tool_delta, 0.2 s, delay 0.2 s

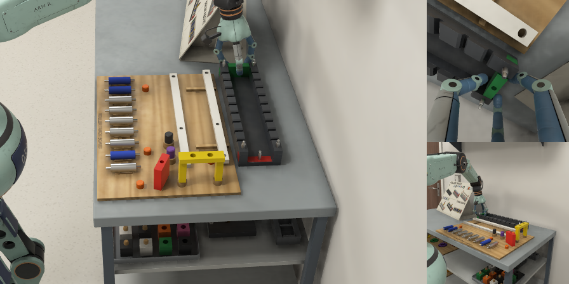R 131 1050 1634, 19 98 -8, -10 10 99, 42, tips 0 -29 146, 26 14 147, -25 15 147. Base. Camera 1951, 4 63 78, 100 -6 0

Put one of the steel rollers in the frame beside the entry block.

R500497478500500500498t500500500i499499500m501499500 B500500500
